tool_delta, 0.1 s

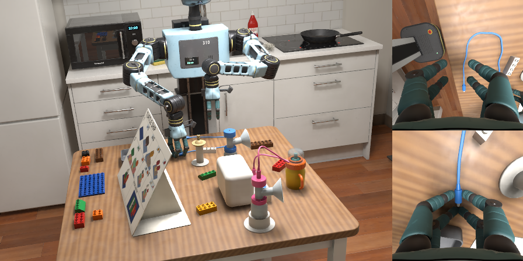R -130 865 1772, 0 100 0, 49 0 -87, 10, tips 18 -12 131, 19 15 131, -19 8 131, -19 -6 131. L 29 776 1969, 0 100 0, -1 0 -100, 36, tips 19 26 131, 19 -26 131, -19 -27 131, -19 27 131. Base. Camera 880, -3 40 92, 100 6 0

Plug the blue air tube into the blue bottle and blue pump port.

R500500500500500500509t500493500i500508500m500509500r500491500 L500500500500500500501i500500500m500500500r500500500 B500500500
